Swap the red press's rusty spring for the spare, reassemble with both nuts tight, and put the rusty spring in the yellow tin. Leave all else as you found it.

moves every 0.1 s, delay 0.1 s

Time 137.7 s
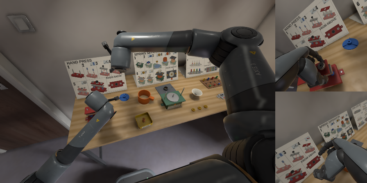C547 R469583376437571533561518577027t517517623i526576625m506544575r487540566e569531324 L449634344500600500548500412023t517478624i526421626m506456575r487460566e416614247 E486547

R498499498 L501500498500501500500
Li500499500
R498500500 L498500500i500496501
Li500496501
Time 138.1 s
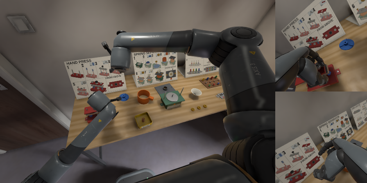C547 R469582376437570533561518577027t517517623i526576625m506544575r487540566e568531324 L450634344500600500546500411016t517478624i525434624m506456575r487460566e417614249 E486547

L499500502i500496501
R501499500 L494500515
R500500500 L488500527i500497500e498492519
L487500521i500499500
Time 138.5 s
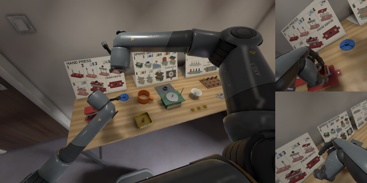C547 R469582376437570533561518577027t517517623i526576625m506544575r487540566e568531324 L449634347500600500546500411018t517478624i526429625m506456575r487460566e417614250 E486547

L488500508i500501500
L487499499500501500500
L483500497t498495499
L481501499
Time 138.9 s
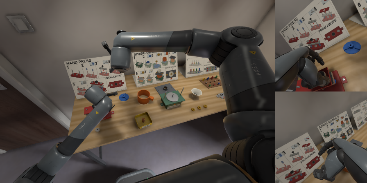C547 R468582376437570533561518577027t517517623i526576625m506544575r487540566e568531324 L444633352501600499546499411024t519483625i526429625m506456575r487460566e414611253 E486547

L484501498t497490498
L496500483t499488498
L508500468501501500500t500491499
L513499476t501499500
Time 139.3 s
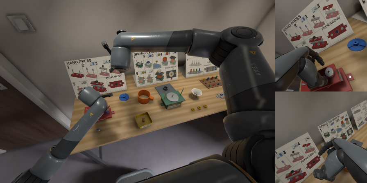C547 R469582376437571533561518577027t517517623i526576625m506544575r487540566e569530324 L440634348501600499546499411018t516477623i526429625m506456575r487460566e413612248 E486547

L513499494t501503501
L515500504499501500500i500503499
R501501502 L521500506i499506499
R504500501 L524500503i499510498e506499510
